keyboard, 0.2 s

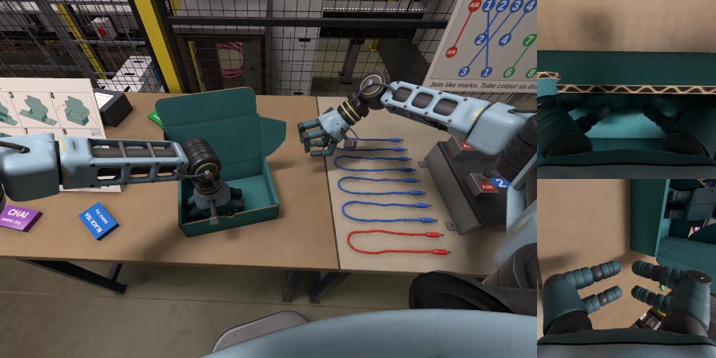R 97 471 436, -68 72 -16, -70 -70 -16, 11, tips 19 -14 109, 19 14 109, -19 14 109, -19 -14 109. L -135 567 295, 0 100 0, -97 0 -23, 43, tips 19 30 114, 19 -30 114, -19 -30 114, -19 30 114. Base. Camera 567, 0 81 58, 100 0 0

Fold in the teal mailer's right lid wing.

R> a17 f6 w34
